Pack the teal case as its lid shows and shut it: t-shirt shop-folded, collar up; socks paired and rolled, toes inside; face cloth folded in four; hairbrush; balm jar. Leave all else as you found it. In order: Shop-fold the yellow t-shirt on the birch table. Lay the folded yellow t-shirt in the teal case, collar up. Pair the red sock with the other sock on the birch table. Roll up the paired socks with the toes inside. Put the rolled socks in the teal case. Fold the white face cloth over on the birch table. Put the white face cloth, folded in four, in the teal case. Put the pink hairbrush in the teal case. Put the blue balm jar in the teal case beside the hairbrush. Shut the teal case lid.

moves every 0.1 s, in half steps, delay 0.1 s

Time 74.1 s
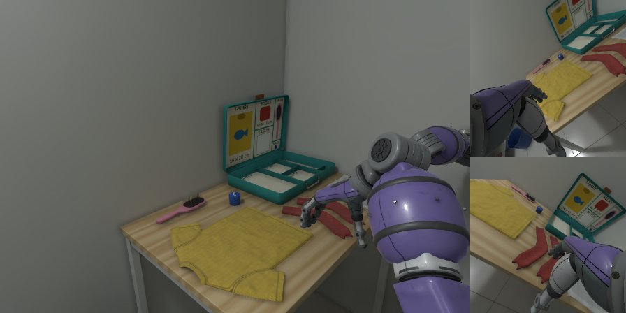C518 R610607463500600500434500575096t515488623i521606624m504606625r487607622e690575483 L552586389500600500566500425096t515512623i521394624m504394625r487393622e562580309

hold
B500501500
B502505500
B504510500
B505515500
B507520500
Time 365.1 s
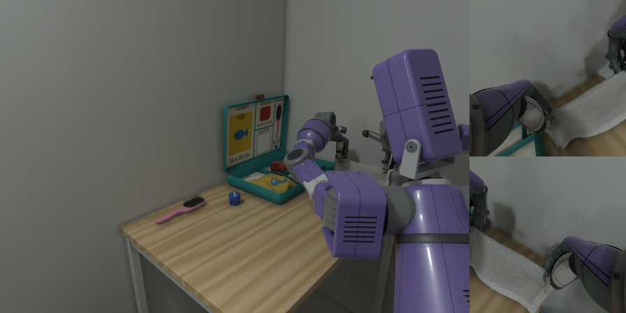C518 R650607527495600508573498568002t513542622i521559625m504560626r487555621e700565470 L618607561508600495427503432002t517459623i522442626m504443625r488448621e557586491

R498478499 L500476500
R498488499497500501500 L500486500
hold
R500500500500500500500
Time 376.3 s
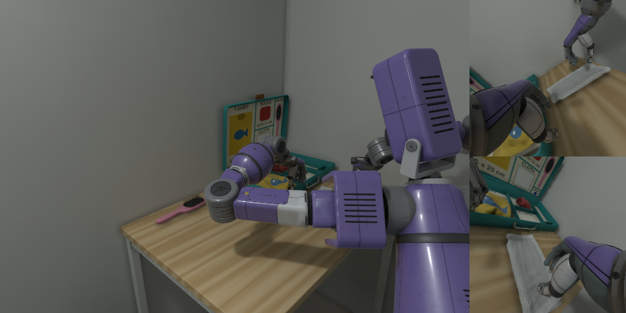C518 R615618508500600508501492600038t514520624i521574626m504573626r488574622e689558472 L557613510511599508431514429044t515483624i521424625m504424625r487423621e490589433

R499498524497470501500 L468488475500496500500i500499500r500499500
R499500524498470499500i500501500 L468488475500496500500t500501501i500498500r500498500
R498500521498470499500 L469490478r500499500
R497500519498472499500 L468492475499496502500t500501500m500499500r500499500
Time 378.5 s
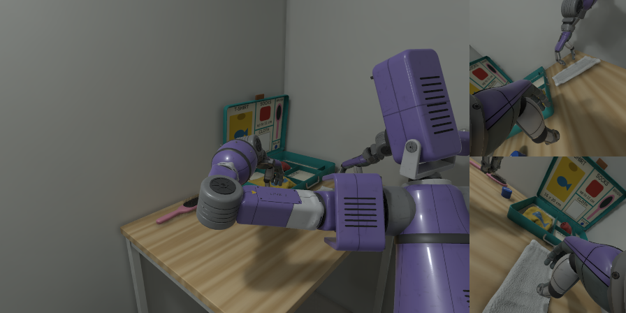C518 R612622521497600503435496576041t515519624i521575626m504575626r487576622e699569472 L534608492509599511438514423051t515486625i521420625m504420625r487420621e490573401

R493520492r500501500
R493524492499498502500i500501500m500501500r500501500
R495526493499496502500t500499500r500501500
R496526496496496503500t500499500i500501500m500501500r500501500
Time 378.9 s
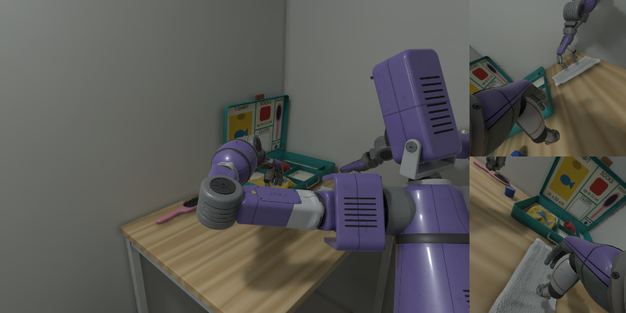C518 R611626519497600502433496575044t515517624i521576626m504576626r487577622e698571473 L534608492509599511438514423051t515486625i521420625m504420625r487420621e490573401

R495528497e498512504
R496528498499498502500e499506502
R499526497e499508502
R499526497e501516503
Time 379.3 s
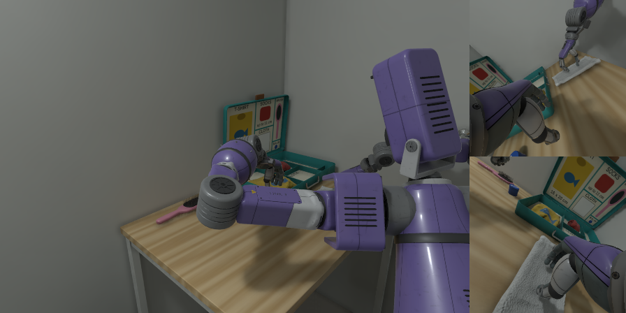C518 R610633519495600500432497573045t515517624i521577626m504577626r487577622e698574474 L534608492509599511438514423051t515486625i521420625m504420625r487420621e490573401

R498524499e498514504
R500520500
hold
hold
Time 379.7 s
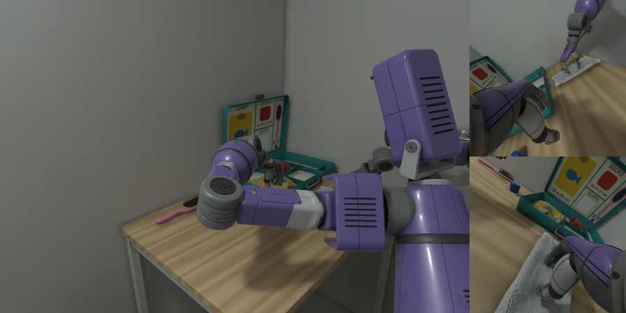C518 R610636519495600500432496573045t515517624i521577626m504577625r487577622e698576474 L534608492509599511438514423051t515486625i521420625m504420625r487420621e490573401

hold
R500508500t500502500i499498500m500498500r500498500
Rt500507499i499496499m500498499r500493500
Rt501513498i500492499m500496499
Rt502517497i500491498m500495499
R502506501t501516497i500491498m500495499r500497500
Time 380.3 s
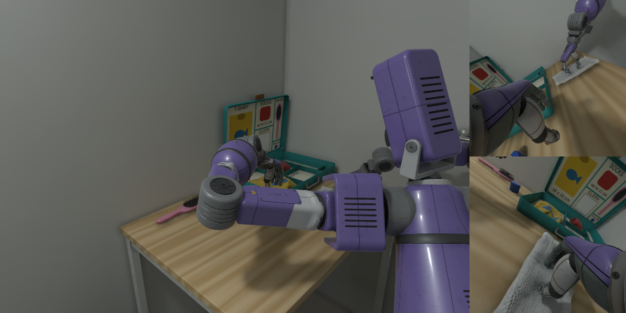C518 R609636519495600500432496573033t515524623i521571625m504574625r487571622e698576474 L534608492509599511438514423051t515486625i521420625m504420625r487420621e490573401

Rt501513497i500492498m500494499r500496500
Rt500509498i500493499m500495500r500496500
Ri500494500m500495500r500496500
Rt500506499i500494500m500496500r500496500
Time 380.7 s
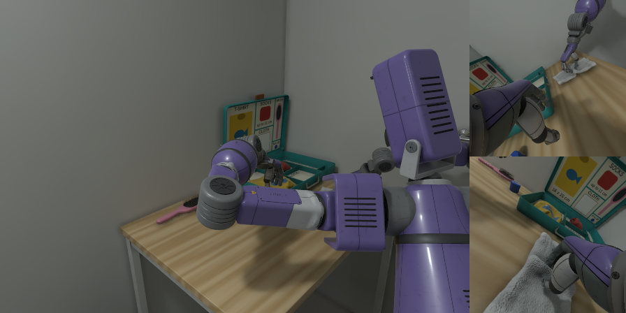C518 R610636519495600500432496573013t516537621i521563623m504568624r487567622e698576474 L534608492509599511438514423051t515486625i521420625m504420625r487420621e490573401

Rt501507499i500494499m500495500r500496500
R501504498500500500500t501509497i500493498m500495499r500496500
Rt501510497i499492498m500495499r500496500
R502504501500500500500
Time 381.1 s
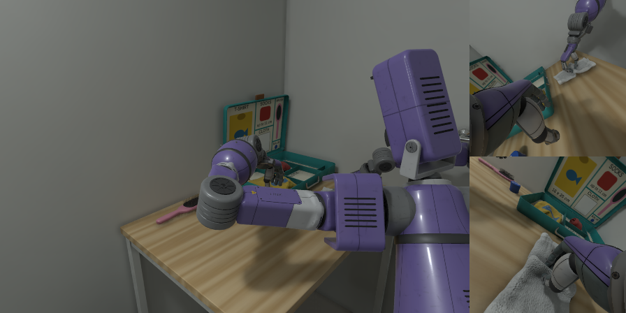C518 R610636519495600501432496573009t516538621i521561624m504563624r487561622e698576474 L534608492509599511438514423051t515486625i521420625m504420625r487420621e490573401

R502504501t501511497i500491498m501496500r500498500
Rt501512496m501495499r500498500
R503506499502500501500t501513495i500490497r500497500
Rm500495499
Ri499490497
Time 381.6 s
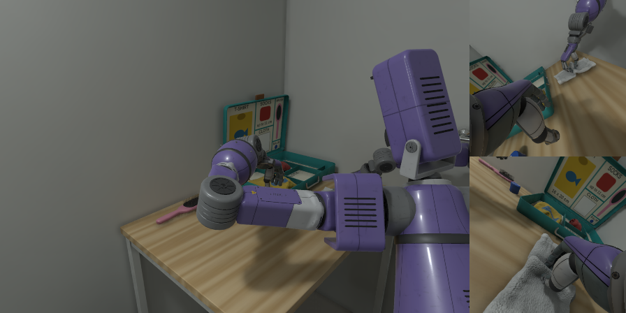C518 R610636519494600502432494573007t517539622i521560625m504562624r487559622e699577474 L534608492509599511438514423051t515486625i521420625m504420625r487420621e490573401

R500506500499502502500
Rt501514495m500495498r500498500
R501506498502500501500i499489497
hold
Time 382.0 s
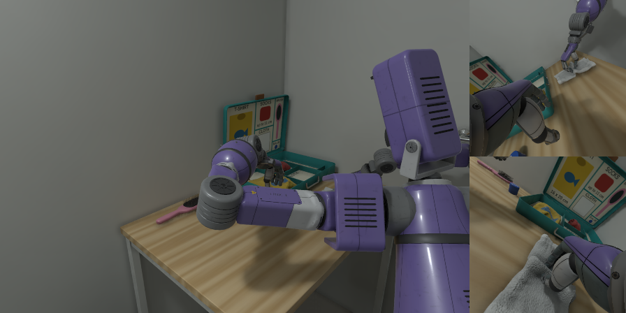C518 R610636519493600503432493573007t516538622i521560625m504561624r487558622e699577473 L534608492509599511438514423051t515486625i521420625m504420625r487420621e490573401

Rm500495498r500498499
Rt501515495i500489496m500494499
hold
R502506501t501516494i500488496r500498500
Rm501494498
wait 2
R500504500r501498499
Rt501517494
R501502498
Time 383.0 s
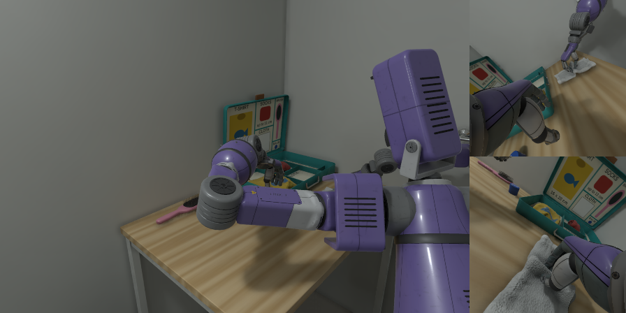C518 R610636519492600503432492573006t517538623i521559625m504560625r488556622e700577473 L534608492509599511438514423051t515486625i521420625m504420625r487420621e490573401

Ri499488496r500498500
R500500500m500493497
R500494500498500499500i499487495
R500486500499500497500t501517493
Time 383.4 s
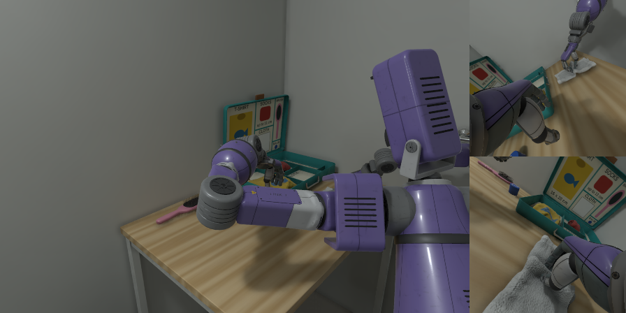C518 R610635519493600503432493573006t517538623i521559626m504559625r487555622e700577473 L534608492509599511438514423051t515486625i521420625m504420625r487420621e490573401

R498478499500500496500
R498474499
R500470500499500497500
R501470503499500497500
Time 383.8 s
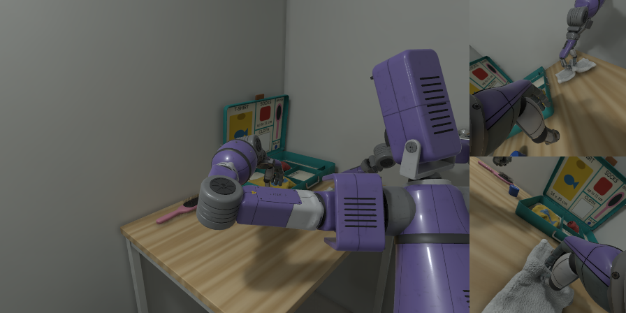C518 R610630518495600502432495573006t517538623i521559625m504559625r487555622e699573473 L534608492509599511438514423051t515486625i521420625m504420625r487420621e490573401

R499470502
R498474499501500498500
R500476500
R500480500501500498500e495480497
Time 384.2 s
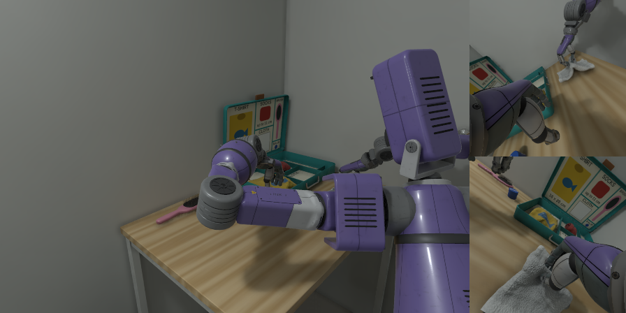C518 R610624519497600503432496573006t517538623i521559625m504559625r487555622e698570473 L534608492509599511438514423051t515486625i521420625m504420625r487420621e490573401

R500488500
hold
hold
hold
R500490500498500499500
